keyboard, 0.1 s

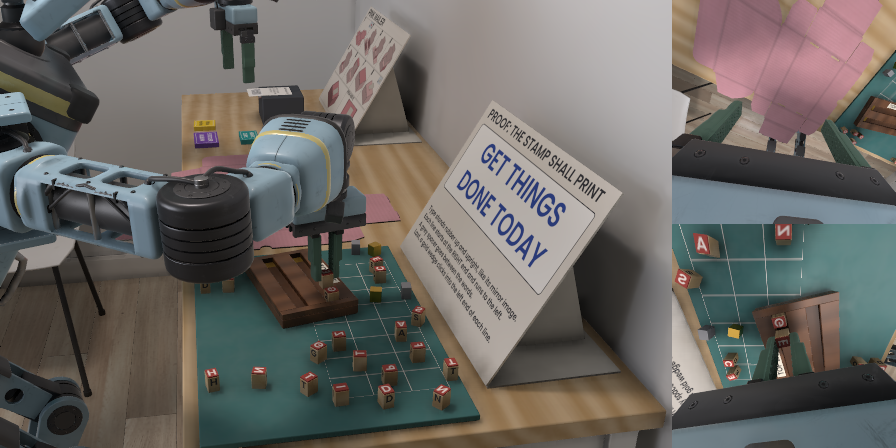R -13 549 1041, 0 100 1, -92 0 -39, 17. L -182 347 1466, 0 100 0, 42 0 -91, 110. Base. Camera 620, 0 41 91, 100 -1 0

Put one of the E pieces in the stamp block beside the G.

R> d1 f6 s1 x3
